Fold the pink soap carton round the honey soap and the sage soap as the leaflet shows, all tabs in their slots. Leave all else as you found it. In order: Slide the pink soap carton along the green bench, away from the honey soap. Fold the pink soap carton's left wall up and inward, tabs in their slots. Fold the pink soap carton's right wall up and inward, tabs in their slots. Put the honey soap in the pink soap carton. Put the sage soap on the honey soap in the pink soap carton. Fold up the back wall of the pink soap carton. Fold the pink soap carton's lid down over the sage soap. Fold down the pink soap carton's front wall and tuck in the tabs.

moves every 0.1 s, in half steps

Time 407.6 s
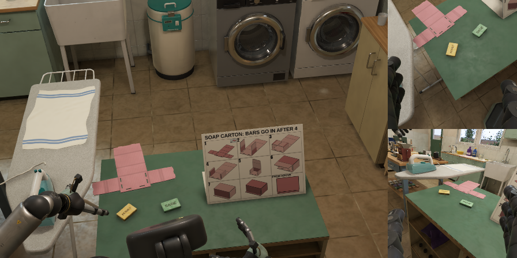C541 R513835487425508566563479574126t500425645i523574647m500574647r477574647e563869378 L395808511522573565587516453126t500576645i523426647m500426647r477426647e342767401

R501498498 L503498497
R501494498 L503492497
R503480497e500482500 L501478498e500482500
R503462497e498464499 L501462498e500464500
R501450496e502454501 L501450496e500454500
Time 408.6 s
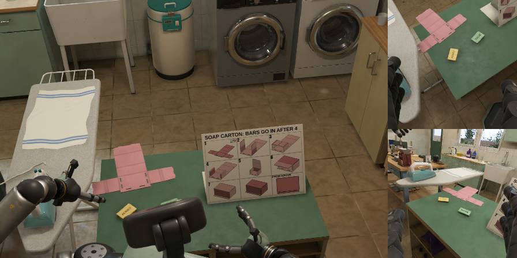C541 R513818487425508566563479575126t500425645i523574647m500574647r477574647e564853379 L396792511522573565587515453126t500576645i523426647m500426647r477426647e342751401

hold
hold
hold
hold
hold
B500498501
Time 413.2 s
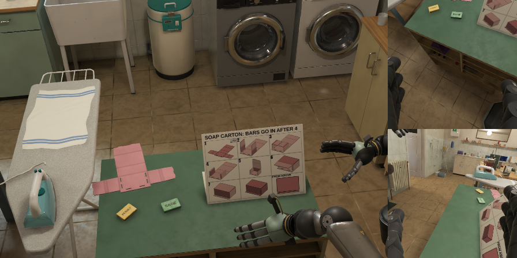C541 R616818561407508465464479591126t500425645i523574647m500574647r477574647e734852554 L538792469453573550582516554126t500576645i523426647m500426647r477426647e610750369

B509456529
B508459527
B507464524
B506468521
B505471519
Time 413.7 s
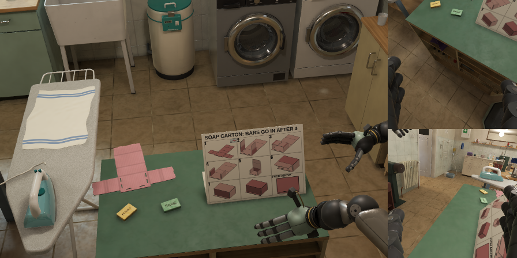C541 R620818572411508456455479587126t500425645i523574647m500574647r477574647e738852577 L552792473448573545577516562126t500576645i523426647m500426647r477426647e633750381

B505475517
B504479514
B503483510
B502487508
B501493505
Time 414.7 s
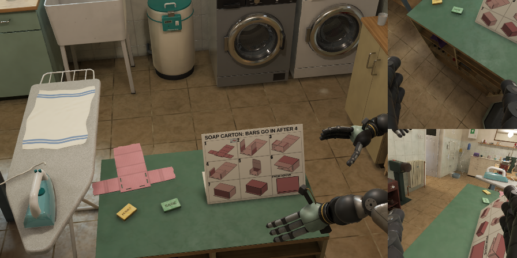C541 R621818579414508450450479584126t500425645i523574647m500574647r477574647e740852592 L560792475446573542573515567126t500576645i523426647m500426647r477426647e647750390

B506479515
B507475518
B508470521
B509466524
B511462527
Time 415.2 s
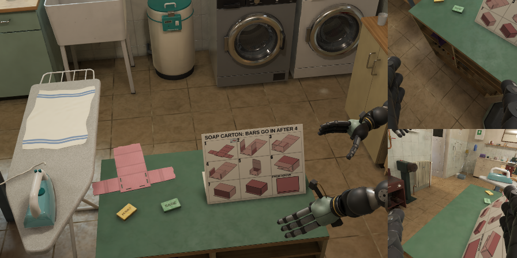C541 R621818588417508444444479580126t500425645i523574647m500574647r477574647e739852609 L568792480443573538568515572126t500576645i523426647m500426647r477426647e661750400

B512458530
B513454532
B514451535
B515447538
B516444540
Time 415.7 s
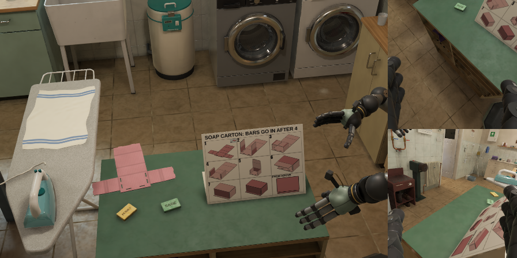C541 R621818602425508434434479572126t500425645i523574647m500574647r477574647e734852638 L581792488438573530558515580126t500576645i523426647m500426647r477426647e684750421

B517442541
B519439544
B519436546
B519435547
B520433548
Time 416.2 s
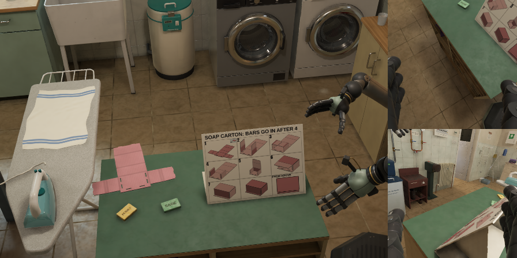C541 R617818621437508423423479560126t500425645i523574647m500574647r477574647e723852675 L597792502434573520544516589126t500576645i523426647m500426647r477426647e709750453

B521431549
B521430549
B522429551
B522430551
B522428552
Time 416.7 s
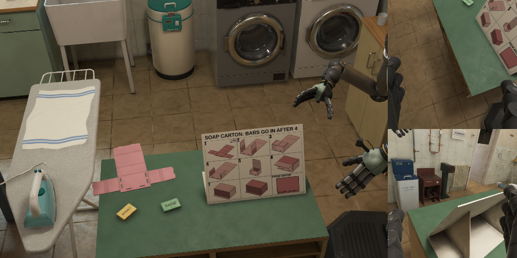C541 R608818641453508412413479545126t500425645i523574647m500574647r477574647e702852715 L612792521432573507526515595126t500576645i523426647m500426647r477426647e731750494

B521429551
B521429551
B521429550
B521431549
B521432548
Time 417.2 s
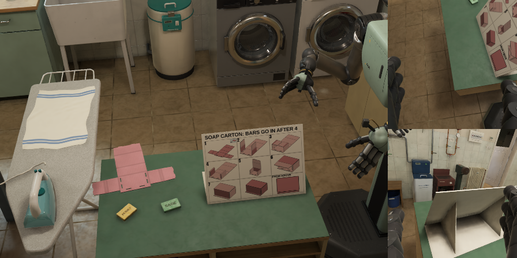C541 R596818660471508405406479527126t500425645i523574647m500574647r477574647e674852750 L622792542432573493507516599126t500576645i523426647m500426647r477426647e745750539

B520434548
B519436546
B518438544
B518439543
B517443541
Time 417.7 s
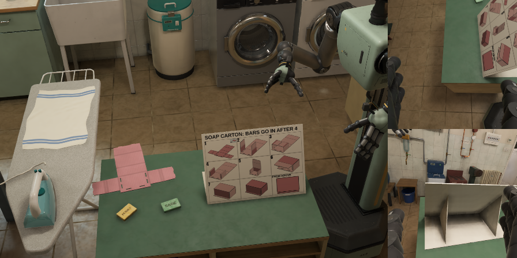C541 R582818674488508401403479511126t500425645i523574647m500574647r477574647e644852776 L628792563434573482490516598126t500576645i523426647m500426647r477426647e749750580

B516446539
B514450536
B513454533
B512457531
B511461528
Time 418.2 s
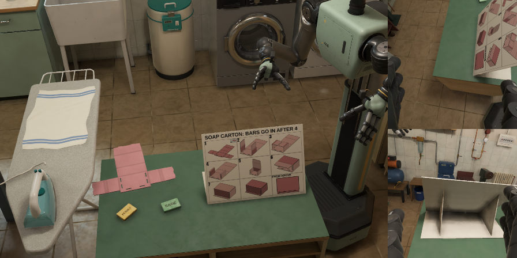C541 R570818683501508400402479497126t500425645i523574647m500574647r477574647e617852792 L630792579437573473477516596126t500576645i523426647m500426647r477426647e748750612

B510464525
B508469521
B507474519
B506479516
B505483512
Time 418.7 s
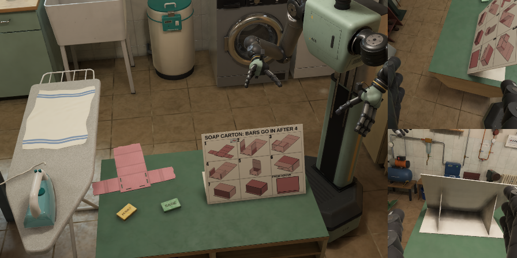C541 R562818688509508401403479490126t500425645i523574647m500574647r477574647e600852800 L630792589439573468469516594126t500576645i523426647m500426647r477426647e746750632

B503487509
B502492506
hold
B501497502
B502493505
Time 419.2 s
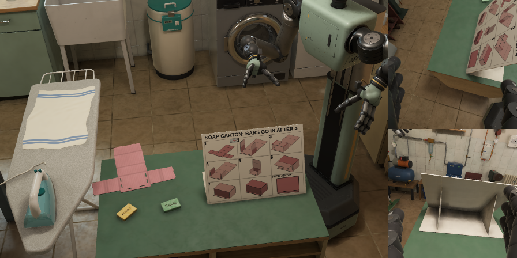C541 R560818689511508401403479488126t500425645i523574647m500574647r477574647e596852802 L631792591440573467467516593126t500576645i523426647m500426647r477426647e745750637

B504488510
B506484514
B508479519
B510474523
B512469527
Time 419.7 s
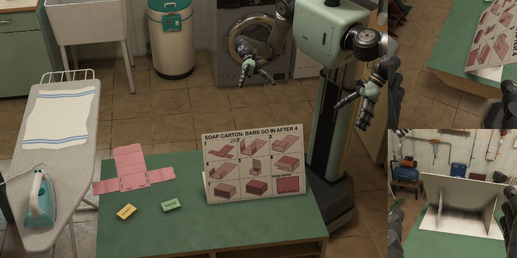C541 R555818689517508402404479482126t500425645i523574647m500574647r477574647e584852805 L631792596442573463462515591126t500576645i523426647m500426647r477426647e742750648

B513465530
B515461534
B517457538
B518453541
B519449544
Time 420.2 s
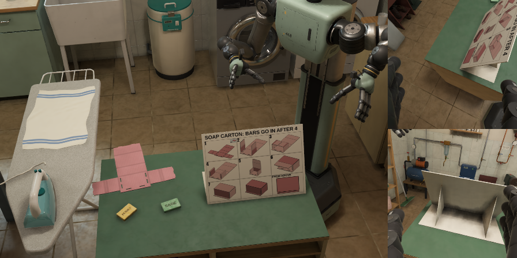C541 R545818690528508404407479471126t500425645i523574647m500574647r477574647e556852809 L631792607447573457452515586126t500576645i523426647m500426647r477426647e734750675

B521446547
B523443550
B524441552
B525439553
B526436556
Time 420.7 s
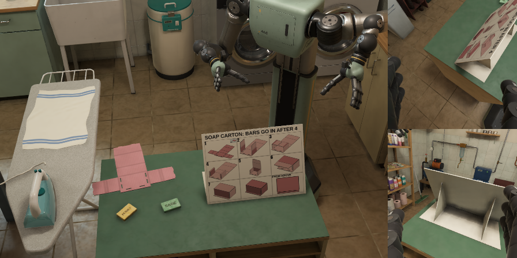C541 R528818689545508411414479454126t500425645i523574647m500574647r477574647e517852808 L628792623455573448437516576126t500576645i523426647m500426647r477426647e716750709

B527434558
B527435558
B528432560
B527433560
B528431561
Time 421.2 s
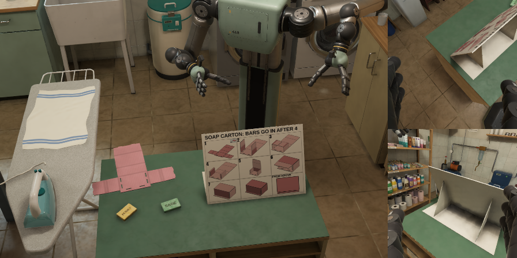C541 R507818683566508425427479434126t500425645i523574647m500574647r477574647e471852797 L620792644469573438420516558126t500576645i523426647m500426647r477426647e688750746

B528431561
B528431560
B528433559
B528434559
B527435558
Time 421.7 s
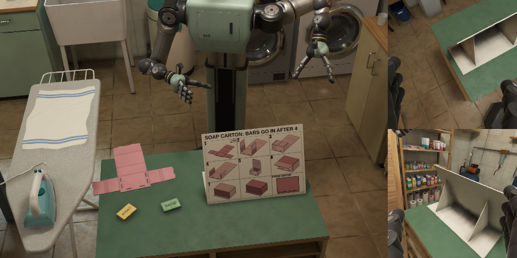C541 R489818673581508442444479420126t500425645i523574647m500574647r477574647e428852775 L609792660484573433409516538126t500576645i523426647m500426647r477426647e651750775

B525436556
B525437555
B524440552
B524441552
B522445549
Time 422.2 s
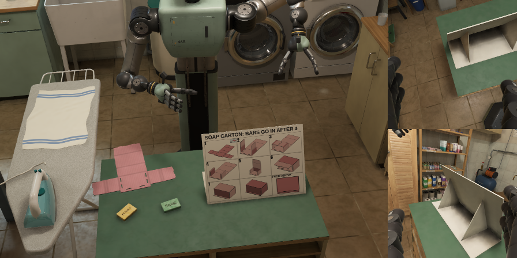C541 R475818661591508460462479410126t500425645i523574647m500574647r477574647e395852748 L595792673498573431403516519126t500576645i523426647m500426647r477426647e613750794

B521448546
B519451542
B517455539
B516460536
B515462534
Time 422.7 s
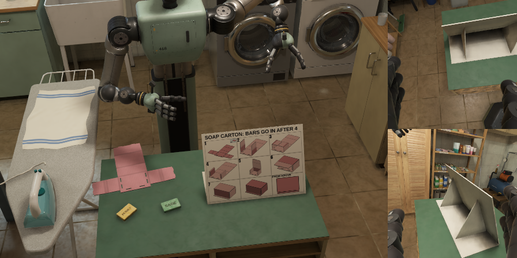C541 R467818649596508475477479405126t500425645i523574647m500574647r477574647e374852723 L583792680509573432401516503126t500576645i523426647m500426647r477426647e582750802

B512467529
B510472524
B509476520
B507480517
B505485513
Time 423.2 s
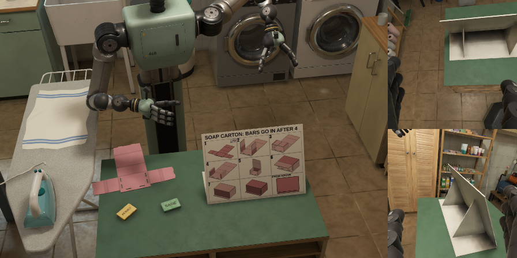C541 R463818642598508484485479403126t500425645i523574647m500574647r477574647e363852708 L576792683515573433401516494126t500576645i523426647m500426647r477426647e563750805

B504490509
hold
hold
hold
hold
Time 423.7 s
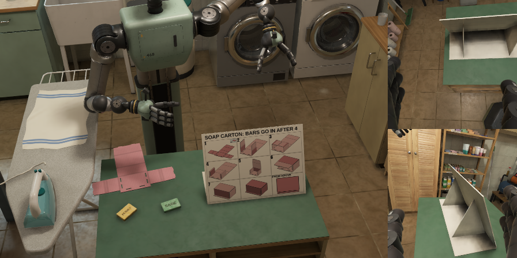C541 R462818641599508485487479403126t500425645i523574647m500574647r477574647e362852705 L575792684516573433401515493126t500576645i523426647m500426647r477426647e560750805

hold
hold
R482516490485492509500t500502500i500498500m500498500r500498500
R467532481470484522500t500505500i500495500m500495500r500495500
R456542475459480528500t500508500i500492500m500492500r500492500e418454433
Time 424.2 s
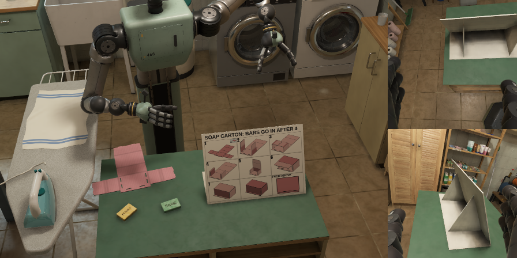C541 R459822639598514490495468405126t500427645i523571647m500571647r477571647e357850699 L575792684516573433401515493126t500576645i523426647m500426647r477426647e560750805

R452548471454478532500t500510500i500490500m500490500r500490500e409442431
R449550471451478535500t500510500i500490500m500490500r500490500e411430432
R450550472450478536500t500508499i500490499m500490499r500490499e428432439
R453550475451476538500t500506499i500490499m500490499r500490499e439430442
R456548475454476537500t500506500i500489500m500489500r500489500e446430449
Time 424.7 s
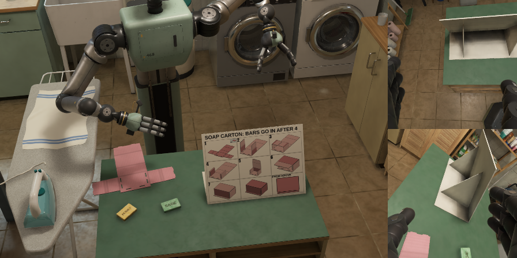C541 R446837631590543498530434431097t500440645i523555646m500555646r477555646e335833682 L575792684516573433401516493126t500576645i523426647m500426647r477426647e560750805

R455546473454478537500t500507500i500495500m500495500r500495500e461440456
R453548475453478539500t500508500i500494500m500494500r500494500e473452463
R455548476454476540500t500509500e472444462
R456548475456478541500t500502500e478448467
R456550475455478543500t500513500i500491500m500491500r500491500e490464471
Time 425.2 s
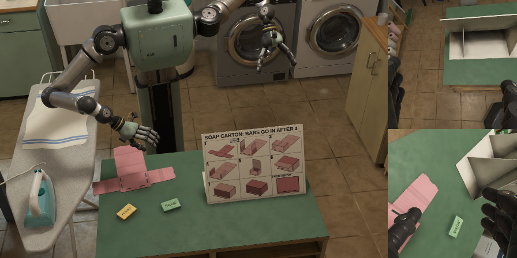C541 R434851623570570491566430473080t500449645i523546646m500546646r477546646e327817672 L575792684516573433401516493126t500576645i523426647m500426647r477426647e560750805

R456550477457478543500t500500499i500499500m500499500r500499500e491464472
R455550476458478546500t500502499e499472473
R455550473461478548500i500504500m500504500r500504500e504478473
R456552475464478548500e513486472
R456552477465478549500e514490473
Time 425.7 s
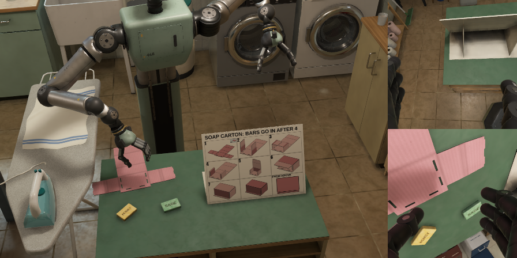C541 R421865615540588473592462512076t500452645i523546646m500546646r477546646e327811665 L575792684516573433401516493126t500576645i523426647m500426647r477426647e560750805

R461546481472482544500e516496474
R470532483479488535500e516504480
R484518492489494520500
hold
hold
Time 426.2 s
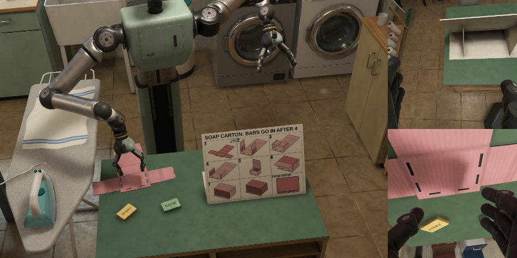C541 R414873611520590462596490526076t500452645i523546646m500546646r477546646e330811661 L575792684516573433401516493126t500576645i523426647m500426647r477426647e560750806

hold
hold
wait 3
R495524509
R491546514
R490552515498502499500
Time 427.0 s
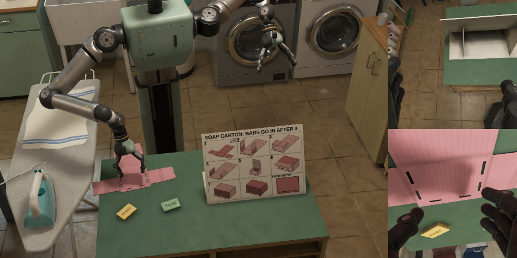C541 R414878613520590462596489526076t500452645i523546646m500546646r477546646e329812664 L575792684516573433401515493126t500576645i523426647m500426647r477426647e560750806

R492546509
R495538506
R497532503
R499518502
Rt500500501
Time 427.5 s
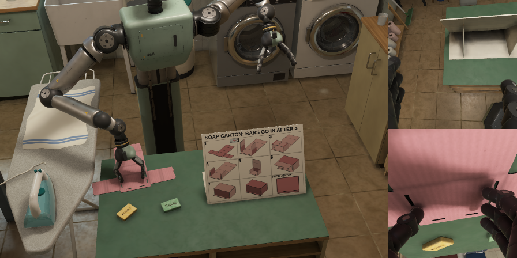C541 R413887614520590461596490525076t500452644i523546646m500546646r477546646e327814668 L575792684516573433401516493126t500576645i523426647m500426647r477426647e560750805

hold
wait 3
R500508503
hold
R503508505i500500501
R514508511501498498500
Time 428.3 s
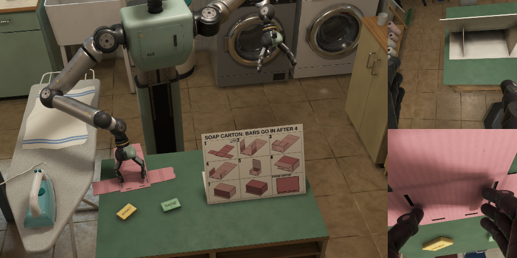C541 R413887614520590460596490525077t500451645i523545646m500546646r477546646e328815668 L575792684516573433401516493126t500576645i523426647m500426647r477426647e560750805

R527508517
R536510522501496498500
R543508527i500503501
R547508531503496500500t500504500i500505501
R550508530503494500500
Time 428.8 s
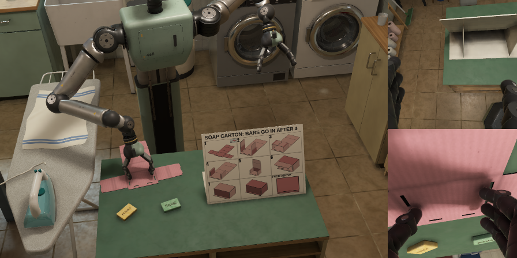C541 R423887619521590462595490528079t500450645i523543647m500546646r477546646e334820666 L575792684516573433401516493126t500576645i523426647m500426647r477426647e560750805

R550508530500494500500t500505500i500506500
R552508532500496500500i500506500
R550508530500496500500t500505500i500506500
R551508529501496498500t500505501i500506501
R550506530501496498500i500506501
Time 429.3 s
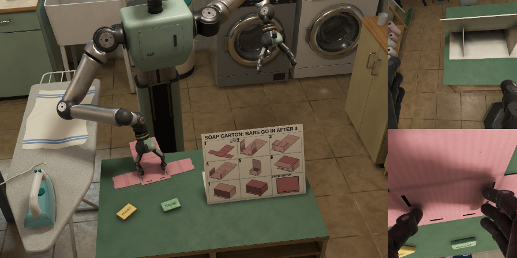C541 R436887626522590462594490532078t500450645i523547647m500546646r477546646e345828663 L575792684516573433401516493126t500576645i523426647m500426647r477426647e560750805

R550508530503496500500
R550508530503494500500t500506500i500503500
R541508526501496498500i500502500
R523506516t500507500
Ri500501500
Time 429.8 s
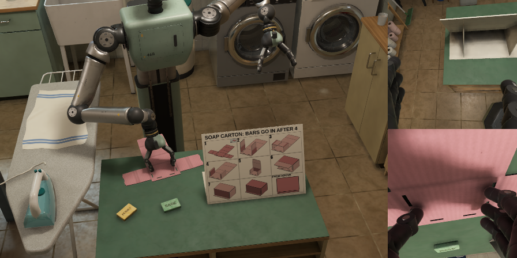C541 R445887630523590463594490534077t500451645i523549647m500546646r477546646e355833661 L575792684516573433401516493126t500576645i523426647m500426647r477426647e560750805

R501506506i500499500
hold
R501494506i500498500e500494490 L494504495499496507500t500496500i500504500m500504500r500504500
R503474505i500497500e507468457 L487514484498488519500t500493500i500507500m500507500r500507500
R502454501t500504500i500499500m500499500r500499500e502426419 L483522476497482526500t500490500i500509500m500509500r500509500
R476450491508498494500t500503500i500497500m500495500r500495500e459400433 L474532466495474537500t500490500i500510500m500510500r500510500
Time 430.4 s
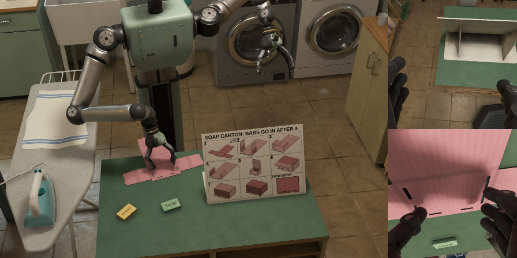C541 R446882631524590463593489534071t500457645i523548647m500546646r477546646e357825651 L573795680513574433401504485118t500569645i523433647m500433647r477433647e563751802

R448456481519494487500t500504500i500493500m500492500r500492500e407406481 L463540457496466549500t500491500i500510500m500510500r500510500
R426462473529490477500t500504500i500490500m500489500r500489500e371418532 L451544455497462554500t500492500i500510500m500510500r500510500
R410468465536488472500t500504500i500489500m500495500r500495500e368420558 L446546456500462554500t500494500i500504500m500504500r500504500
R402476459536488468500t500505500i500495500m500495500r500495500 L440550459503462554500t500494500i500504500m500504500r500504500
R400486455539488465500t500505500i500495500m500496500r500496500 L439552461505460553500t500499501i500503500m500503500r500503500
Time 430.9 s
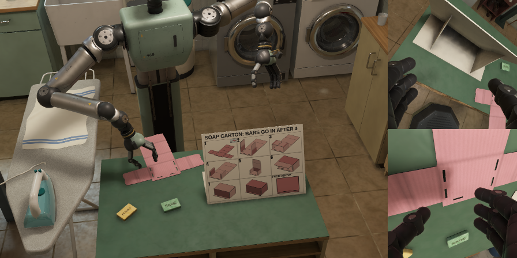C541 R427873624543590489586463535057t500462645i523537647m500536646r477536646e328803658 L560808668498575434422458454096t500558646i523445647m500445647r477445647e575755789

R397496455541486466500t500506499 L433554461510458554500t500504499i500500499m500500499r500500499
R399500456539486468500t500501500i500499500m500499500r500499500 L428554462513458554500t500501499i500501500m500501500r500501500
R414500463534490471500t500501500i500499500 L424552464514460553500t500496499
R430496472527492476500i500498500 L417552469516458549500t500487501i500507501m500507501r500507501
R459494487517494485500 L412554472519456549500t500499500i500501500m500501500r500501500
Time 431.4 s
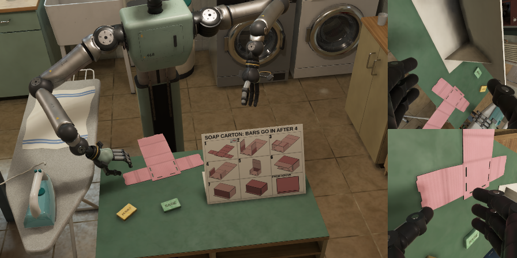C541 R405873614564574520569433526050t500465645i523535647m500533646r477533646e323797661 L542821658485578439468438428093t500557645i523447647m500447647r477447647e586765767

R487496497 L408552474521456548500t500500499i500499500m500499500r500499500
L404554479525456546500t500502499
L400552480526456544500e501568385
L393552483528456541500e490570379
L388550486530454540500e476570375
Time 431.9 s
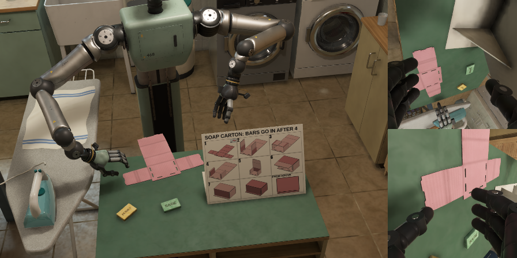C541 R402872613567570525566429524050t500466645i523533647m500533646r477533646e324797659 L513838651472581449531458415090t500554645i523447647m500447647r477447647e588784736

L385548492529454537500e462570379
L386548495531454535500e449562382
L385546499533454532500
L385542505533452529500e434540387
L387538512530454527500e431524398
